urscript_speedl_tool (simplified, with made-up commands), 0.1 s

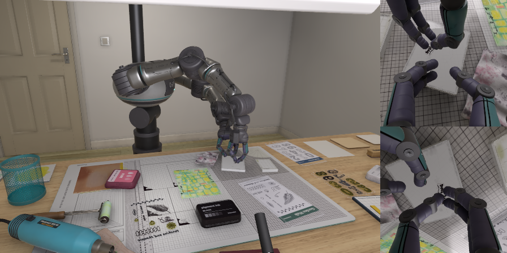R 149 341 717, 0 100 0, 91 0 -41, 0, tips 0 -6 96, 8 5 97, -8 4 96. L 129 342 755, 7 67 -74, -100 1 -8, 13, tips 0 12 96, 8 -11 97, -8 -12 97. Camera 369, 0 31 95, 100 -1 0

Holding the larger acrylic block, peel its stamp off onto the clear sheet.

right: speedl(in_tool([0.005, -0.004, -0.016, 0.00, 0.00, 0.00]), a=5)
right: rq_move(255)
right: set_thumb([0.000, 0.000, 0.000])
right: set_index([0.000, 0.000, 0.000])
right: set_middle([0.000, 0.000, 0.000])
left: speedl(in_tool([0.000, 0.000, 0.000, 0.00, 0.00, 0.00]), a=5)
left: rq_move(209)
left: set_thumb([0.000, 0.000, 0.000])
left: set_index([0.000, 0.000, 0.000])
left: set_middle([0.000, 0.000, 0.000])
